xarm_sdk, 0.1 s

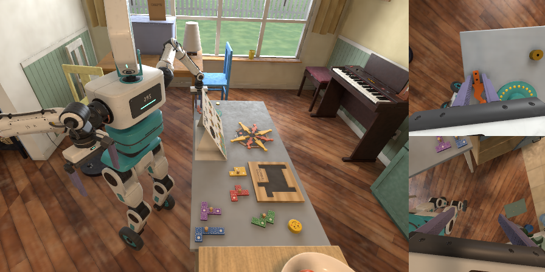R 239 -370 320, 0 0 -100, 0 -100 0, 128. L 25 676 13, 0 0 -100, 82 58 0, 30. Base. Camera 779 -637 917, -36 69 -62, 87 49 3
right.set_servo_cartesian([239.5, -369.9, 319.9, -180.0, 0.0, 0.0])
right.set_gripper_position(850)
left.set_servo_cartesian([24.6, 676.3, 13.3, 179.9, 0.1, 125.2])
left.set_gripper_position(196)
base.move(0.0, 0.0, 0.0)

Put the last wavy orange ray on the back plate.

right.set_servo_cartesian([239.4, -369.9, 320.1, -180.0, 0.0, 0.0])
left.set_servo_cartesian([24.6, 676.4, 13.2, 179.9, 0.1, 125.2])
left.set_gripper_position(0)
